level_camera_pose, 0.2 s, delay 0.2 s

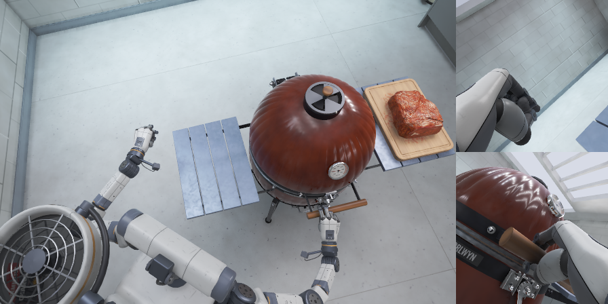R 319 1231 254, 3 47 88, 2 -88 47, 0, tips 15 39 123, 24 54 124, 6 54 123, -10 43 56, -22 42 50. L -399 1072 573, 15 75 64, -17 66 -73, 0, tips 21 -44 80, 18 -46 124, 6 -44 74, -10 -40 66, -22 -38 60. Camera 2108, -7 91 40, 100 7 0
R580808313503547588502412547000t500500500i500500500m500500500r500500500l500500500 L400768393515575564483566427000t500500500i500500500m500500500r500500500l500500500

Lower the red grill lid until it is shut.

R580810313503547588502412547000t500509497i498493497m500498499r500500501l501500500 Li500499501l500500501
